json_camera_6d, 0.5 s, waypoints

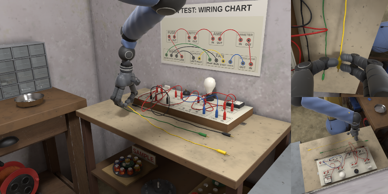R -102 40 1263, -7 91 40, -68 26 -69, 4, tips 0 -14 158, 15 12 160, -15 13 160. Base. Camera 496, -4 -95 -32
{"arm": {"position": [-0.102, 0.040, 1.263], "rotation": [0.732, 0.319, -0.602, -0.678, 0.257, -0.689], "gripper": 0.004, "thumb": [0.000, -0.014, 0.158], "index": [0.015, 0.012, 0.160], "middle": [-0.015, 0.013, 0.160]}, "base": [0.000, 0.000, 0.000]}

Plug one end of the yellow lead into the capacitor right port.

{"arm": {"position": [-0.064, -0.036, 1.228], "rotation": [0.470, 0.712, -0.522, -0.826, 0.146, -0.545], "gripper": 0.000, "thumb": [0.000, -0.007, 0.155], "index": [0.015, 0.006, 0.158], "middle": [-0.015, 0.006, 0.157]}, "base": [0.000, 0.000, 0.001]}
